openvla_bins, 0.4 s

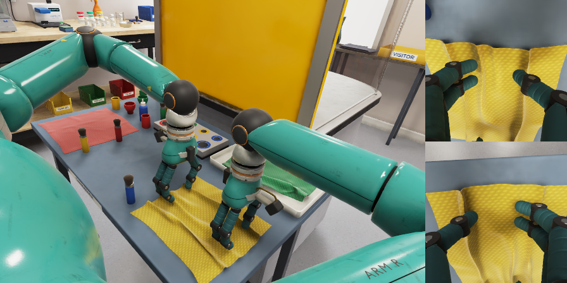R 49 185 558, -8 87 48, -70 30 -65, 47, tips 0 -32 145, 12 32 147, -12 32 147. L -82 115 659, -8 87 48, 70 -29 65, 45, tips 0 30 145, 12 -31 146, -12 -32 146. Base. Camera 470, 7 -86 -50

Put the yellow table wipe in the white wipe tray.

129 127 129 128 128 128 66 128 133 128 128 124 128 128 124 128 129 128 129 128 128 128 75 128 126 128 128 129 128 128 130 128 128 128 128
